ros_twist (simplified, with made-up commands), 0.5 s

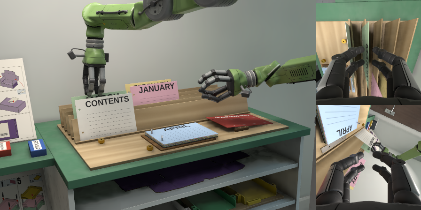R 446 110 972, 31 94 -16, -33 26 91, 19, tips 18 -18 146, 18 18 147, -18 18 146, -18 -18 147. L 600 459 974, -6 12 -99, 100 -2 -6, 18, tips 18 17 147, 18 -17 147, -18 -17 147, -18 17 147. Base. Camera -649 799 1257, 88 -41 -25, -43 -90 -3

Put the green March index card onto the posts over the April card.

right_twist: {linear: {x: 0.006, y: -0.001, z: 0.009}, angular: {x: -0.09, y: -0.52, z: 0.18}}
right_gripper: {position: 0.020}
right_thumb: {thumb_x: 0.000, thumb_y: 0.000, thumb_z: 0.000}
right_index: {index_x: 0.000, index_y: 0.000, index_z: 0.000}
right_middle: {middle_x: 0.000, middle_y: 0.000, middle_z: 0.000}
right_ring: {ring_x: 0.000, ring_y: 0.000, ring_z: 0.000}
left_twist: {linear: {x: -0.006, y: 0.001, z: -0.027}, angular: {x: 0.00, y: 0.00, z: 0.00}}
left_gripper: {position: 0.000}
left_thumb: {thumb_x: 0.000, thumb_y: -0.024, thumb_z: 0.000}
left_index: {index_x: 0.000, index_y: 0.019, index_z: 0.000}
left_middle: {middle_x: 0.000, middle_y: 0.020, middle_z: 0.000}
left_ring: {ring_x: 0.000, ring_y: -0.022, ring_z: 0.000}
cmd_vel: {linear: {x: 0.000, y: 0.000}, angular: {z: 0.000}}
